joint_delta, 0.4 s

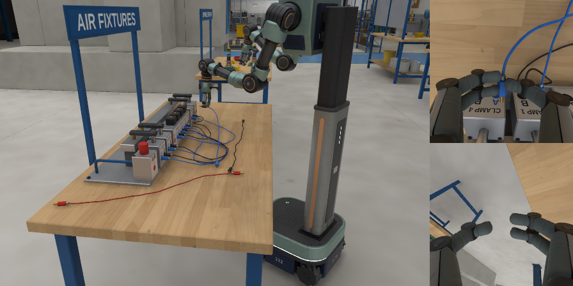R joints 31 -9 99 -24 -109 -106, 600 -249 260, 32 -24 -92, -9 96 -28, 23, tips 0 -21 130, 12 19 131, -12 20 131. L joints 17 -2 88 -3 -102 -59, 521 228 78, 5 1 -100, -51 86 -2, 5, tips 0 13 131, 12 -8 131, -12 -10 131. Torso joints 821. Base. Camera -720 1589 584, 61 -70 -37, -76 -65 -1

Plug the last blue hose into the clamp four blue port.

R499500501501499500500t500500500i500500500 L549497361505559518495t500475477i500519487m500522483 B500500500
